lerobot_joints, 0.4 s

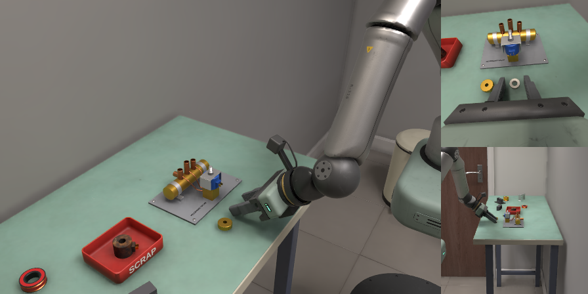R joints -58 38 16 110 -87 57 -42, 372 460 20, 78 0 -62, 0 -100 0, 39. Torso joints 449. Camera 38 1046 560, 47 -71 -52, -83 -55 0
{"j1.pos": -58.3, "j2.pos": 38.1, "j3.pos": 16.2, "j4.pos": 110.1, "j5.pos": -86.7, "j6.pos": 57.1, "j7.pos": -41.9, "grip.pos": 36, "t1.pos": 448.9}

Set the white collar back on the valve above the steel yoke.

{"j1.pos": -58.3, "j2.pos": 38.3, "j3.pos": 16.1, "j4.pos": 110.1, "j5.pos": -86.9, "j6.pos": 57.0, "j7.pos": -41.7, "grip.pos": 15, "t1.pos": 448.9}
